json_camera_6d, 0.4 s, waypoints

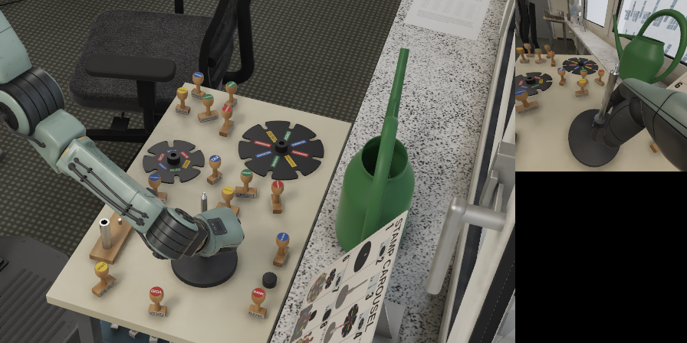R -105 138 1618, -25 40 88, 85 -34 40, 15, tips 20 32 149, 20 80 150, 8 53 90, -13 48 80. Camera 2032, 4 -71 -70
{"arm": {"position": [-0.105, 0.138, 1.618], "rotation": [-0.463, -0.848, 0.257, 0.850, -0.342, 0.401], "gripper": 0.015, "thumb": [0.020, 0.032, 0.149], "index": [0.020, 0.080, 0.150], "middle": [0.008, 0.053, 0.090], "ring": [-0.013, 0.048, 0.080]}}

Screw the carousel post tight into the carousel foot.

{"arm": {"position": [-0.104, 0.139, 1.618], "rotation": [-0.462, -0.849, 0.258, 0.851, -0.341, 0.400], "gripper": 0.008, "thumb": [0.020, 0.037, 0.149], "index": [0.021, 0.076, 0.150], "middle": [0.007, 0.052, 0.089], "ring": [-0.013, 0.048, 0.080]}}
